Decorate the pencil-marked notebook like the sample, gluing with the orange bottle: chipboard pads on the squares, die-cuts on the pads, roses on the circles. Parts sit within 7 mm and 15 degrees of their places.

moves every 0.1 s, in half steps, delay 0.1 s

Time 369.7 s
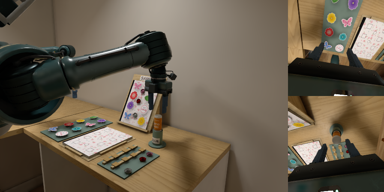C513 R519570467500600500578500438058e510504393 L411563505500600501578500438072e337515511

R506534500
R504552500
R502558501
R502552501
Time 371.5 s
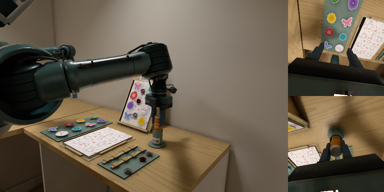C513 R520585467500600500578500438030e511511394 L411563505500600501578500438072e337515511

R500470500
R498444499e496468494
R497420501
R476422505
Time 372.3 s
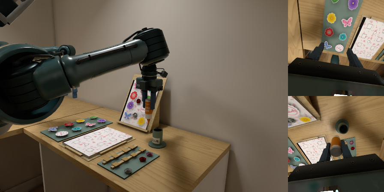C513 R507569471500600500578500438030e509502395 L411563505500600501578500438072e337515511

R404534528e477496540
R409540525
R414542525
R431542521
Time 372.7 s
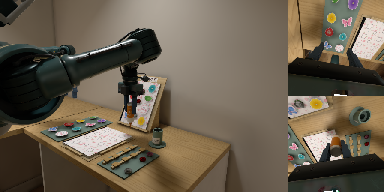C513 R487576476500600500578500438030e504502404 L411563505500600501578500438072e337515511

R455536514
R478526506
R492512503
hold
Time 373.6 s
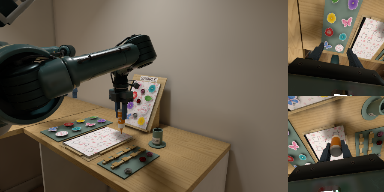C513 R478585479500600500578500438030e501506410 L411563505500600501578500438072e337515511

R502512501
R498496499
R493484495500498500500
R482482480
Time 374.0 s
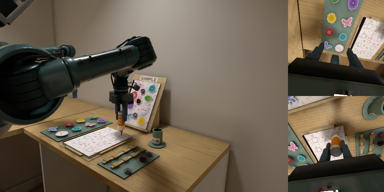C513 R478585478500600500578500438030e501507410 L411563505500600501578500438072e337515511

R470488464
R464496457
R465504460e504482484
R477510473
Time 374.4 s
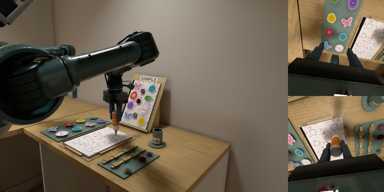C513 R472583471500600500579500438030e503504407 L411563505500600501578500438072e337515511

R490512487
R497514497
R498512499
R499498497
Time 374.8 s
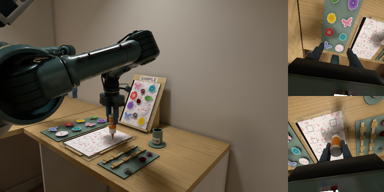C513 R469586468500600500579500438030e503503406 L411563505500600501578500438072e337515511

R494484493
R479482478
R462488461
R454496453
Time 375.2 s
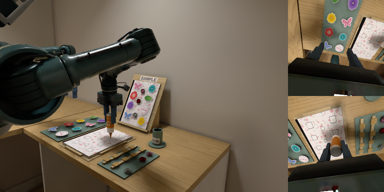C513 R465583464500600500579500438030e503500404 L411563505500600501578500438072e337515511

R457504456
R471510471
R486514486
R497514497
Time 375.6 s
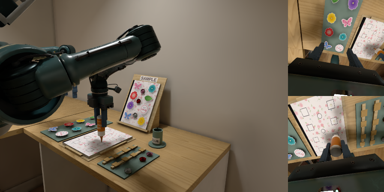C513 R459585457500600500579500438030e503499404 L411563505500600501578500438072e337515511

R500510500
R498496499
R495486491e499484493
R483482473
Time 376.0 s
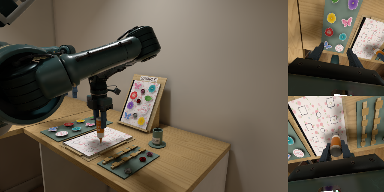C513 R458585457500600500579500438030e503500404 L411563505500600501578500438072e337515511

R470488453
R465498442
R468504446
R478510463
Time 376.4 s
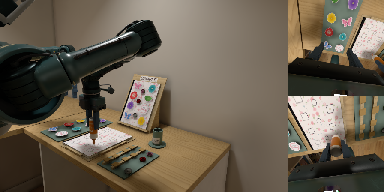C513 R453583447500600500579500438030e503497401 L411563505500600501578500438072e337515511

R490514483
R496514494
R498510499
R497496503
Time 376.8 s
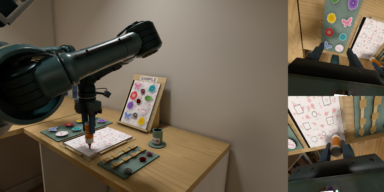C513 R450586443500600500579500438030e504497401 L411563505500600501578500438072e337515511

R492488508e491488505
R475482524
R455484540 L500500500
R441492554
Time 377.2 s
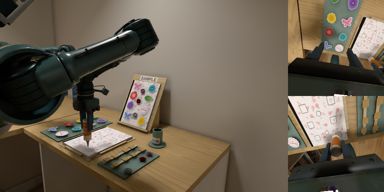C513 R447583447500600500579500438030e502495404 L411563505500600501578500438072e337515511

R435498558
R439502553
R452506543e458506545
R472512525
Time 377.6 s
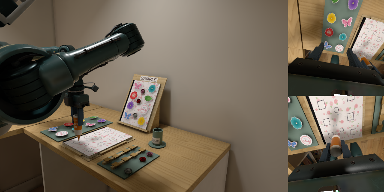C513 R434583458500600500579500438030e491497417 L411563505500600501578500438072e337515511

R489514511
R497514503
R499510502
R501496503
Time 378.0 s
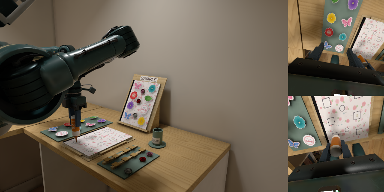C513 R431586460500600500579500438030e487499421 L411563505500600501578500438072e337515511

R506486507
R520482525
R530486543
R535496551
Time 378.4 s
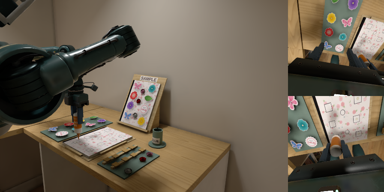C513 R434583464500600500579500438030e488498421 L411563505500600501578500438072e337515511

R536504549
R524510531
R511514515
R502514505
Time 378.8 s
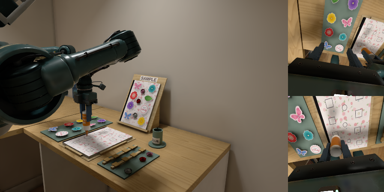C513 R440585472500600500579500438030e489502421 L411563505500600501578500438072e337515511

R500510500
R502496501
R504486506
R519482523
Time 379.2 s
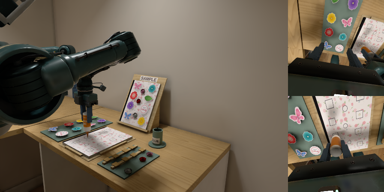C513 R440585473500600500579500438030e489503422 L411563505500600501578500438072e337515511

R532486539
R537496548e495508507
R536504545
R525510530
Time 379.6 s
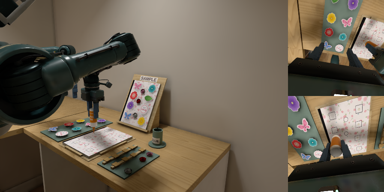C513 R446583481500600500579500438030e488504423 L411564505500600501578500438072e337515511

R512512513
R502512505
R499510502
R502498501
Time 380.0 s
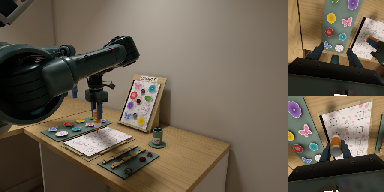C513 R449586484500600500579500438030e488506424 L411563505500600501578500438072e337515511

R507484505
R519480521
R532486537
R539498542
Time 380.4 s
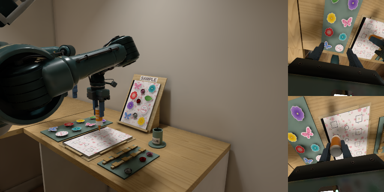C513 R453583488500600500579500438030e487507424 L411563505500600501578500438072e337515511

R537504541
R525508528
R512512513
R503514503
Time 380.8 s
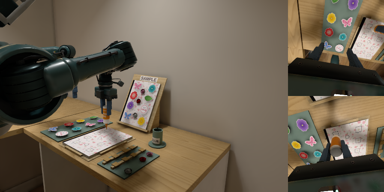C513 R458584494500600500579500438030e486510426 L411563505500600501578500438072e337515511

R502510501
R501494498
R503476497
R516458492
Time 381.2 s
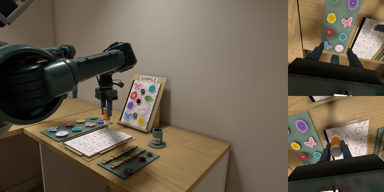C513 R458585494500600500579500438030e486511427 L411563505500600501578500438072e337515511

R527450487
R519466491
R506488496
hold
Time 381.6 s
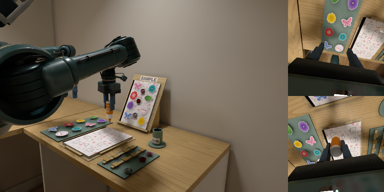C513 R462577493500600500579500438030e488506423 L411563505500600501578500438072e337515511

hold
R522494489
R545488480e527488472
R574480468e540482456
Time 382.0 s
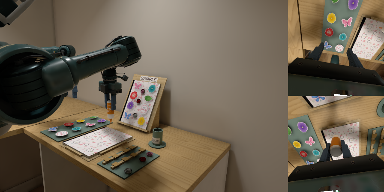C513 R465576491500600500579500438030e489506422 L411564505500600501578500438072e337515511

R590476459e546482445
R601474453
R602474451
R601474453
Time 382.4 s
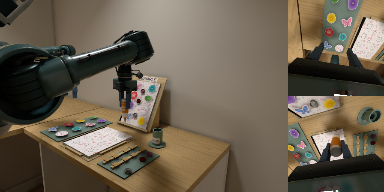C513 R485571482500600500579500438030e499503411 L411563505500600501578500438072e337515511

R601476453
R603480454
R601488455e524500452
R590506459e519504460
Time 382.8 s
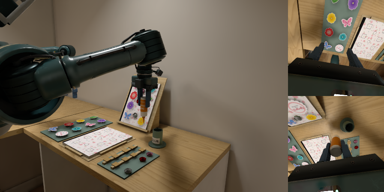C513 R509567472500600500579500438030e508503396 L411563505500600501578500438072e337515511

R575524466
R543540481
R516548493
R502552501
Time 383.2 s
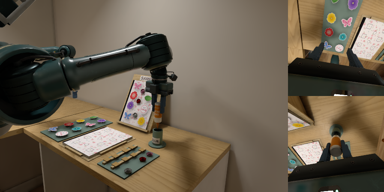C513 R520573467500600500579500438030e511505393 L411563505500600501578500438072e337515511

R499550502
R500548500
R500540500
R500524500
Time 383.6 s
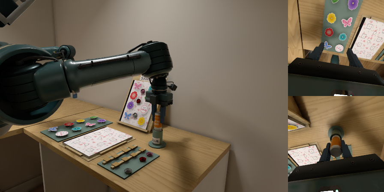C513 R520583467500600500579500438030e511510394 L411563505500600501578500438072e337515511

hold
hold
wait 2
R500498500500502500512
hold
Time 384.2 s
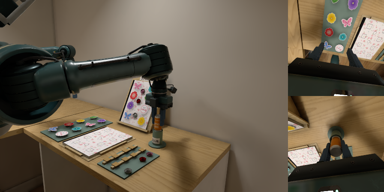C513 R520585467500600500578500438031e512512394 L411563505500600501578500438072e337515511

R500498500500500500500
R497498497
R483498482
R470500462
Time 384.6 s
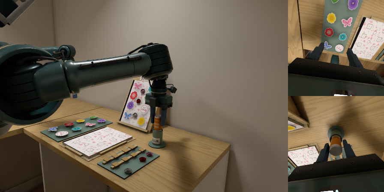C513 R518585465500600500579500438042e512511392 L411564505500600501578500438072e337515511

R453510440
R442526426e516488435
R443554429
R455574442
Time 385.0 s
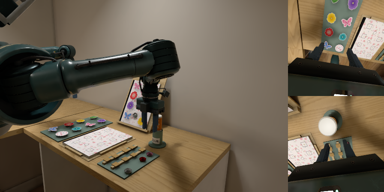C513 R507590451500600501578500438042e515510380 L411563505500600501578500438072e337515511

R470574464
R484554481
R493528491
R499510497
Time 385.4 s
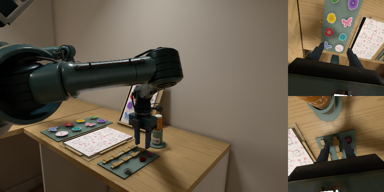C513 R503602446500600500578500438042e517515379 L411563505500600501578500438072e337515511

hold
hold
R498512499500498500488
R498522499
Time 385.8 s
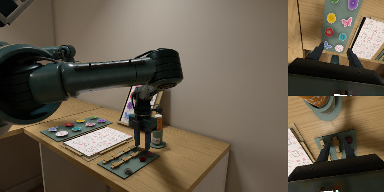C513 R503603446500600500579500438038e517515379 L411563505500600501578500438072e337515511

R498518499500498500500
hold
hold
hold
hold
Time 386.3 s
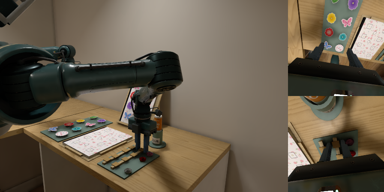C513 R503606446500600500579500439030e517516379 L411563505500600501578500438072e337515511

R500500500500500500488
hold
hold
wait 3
R498490504
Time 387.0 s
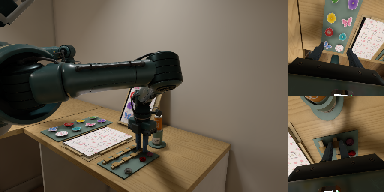C513 R503606446500600500579500439021e517516379 L411563505500600501578500438072e337515511

R493472512
R476466533
R453474561e482486566
R440488581e472490588
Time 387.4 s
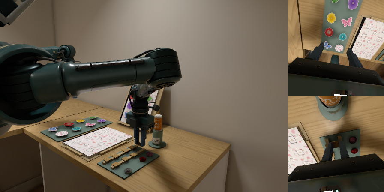C513 R498600453500600500579500439021e515514386 L411563505500600501578500438072e337515511

R435494590500502500500
R433500589
R436504586
R446508573
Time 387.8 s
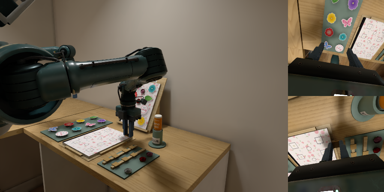C513 R485600469500600500579500438021e509514401 L411563505500600501578500438072e337515511

R462518551
R480518527
R494510510
hold
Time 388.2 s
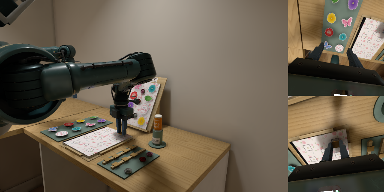C513 R478603479500600500579500438021e501518413 L411563505500600501578500438072e337515511

hold
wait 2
R500512500
R502524501
R501520498
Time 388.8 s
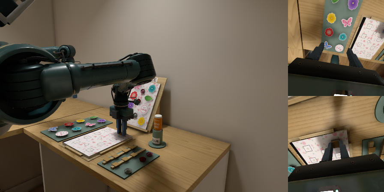C513 R478604479500600500579500438021e501519413 L411563505500600501578500438072e337515511

hold
R500504500
hold
R500504500500500500512
R500502500
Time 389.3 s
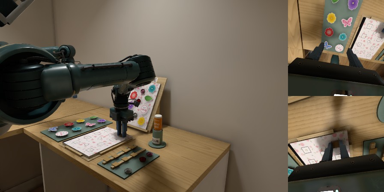C513 R478605479500600500579500438021e501520413 L411563505500600501578500438072e337515511

hold
R500500500
R500498500
R500484494
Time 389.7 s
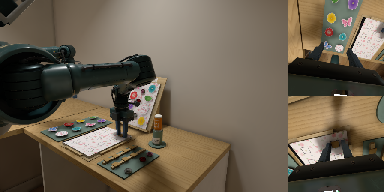C513 R478605479500600500579500438033e501520413 L411564505500600501578500438072e337515511

R504468484
R518466457
R528476427e537466435
R535488410
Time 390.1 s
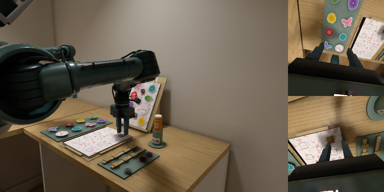C513 R481600472500600500579500438033e504517409 L411564505500600501578500438072e337515511

R534496406
R537500405
R538502403
R536504407
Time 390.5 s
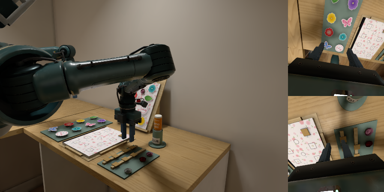C513 R489599452500600501579500438033e513512391 L411563505500600501578500438072e337516511

R533508414e517498416
R523516438
R513522464
R507516483
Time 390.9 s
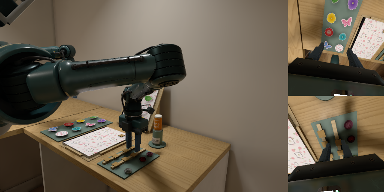C513 R495601436500600500579500438033e517512373 L411563505500600501578500438072e337515511

hold
R500500500
hold
R500502500
R500512500
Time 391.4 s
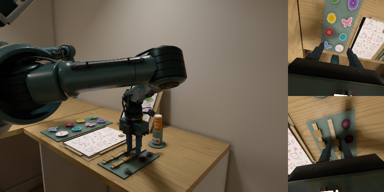C513 R495602435500600500579500438033e517513372 L411563505500600501578500438072e337515511

R500522500e502518501
R500518500 Le498496499
hold
hold
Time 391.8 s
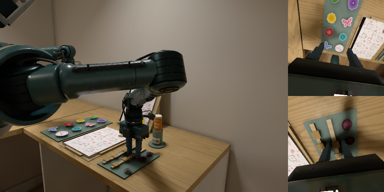C513 R495606435500600500579500438033e518516372 L411563505500600501578500438072e337515511

hold
R500500500500500500486
hold
hold
hold
